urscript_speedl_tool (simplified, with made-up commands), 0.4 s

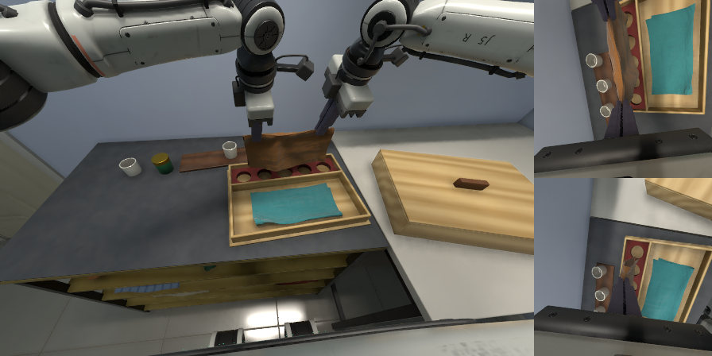R 150 278 436, -11 94 32, 15 34 -93, 2. L -29 279 407, -6 94 34, 15 34 -93, 2. Base. Camera 472, 0 74 67, 100 0 0

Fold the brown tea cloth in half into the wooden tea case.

right: speedl(in_tool([0.009, 0.044, 0.077, 0.00, 0.00, 0.00]), a=5)
right: rq_move(249)
left: speedl(in_tool([0.000, 0.043, 0.077, 0.00, 0.00, 0.00]), a=5)
left: rq_move(249)
set_base([0.000, 0.000, 0.000])
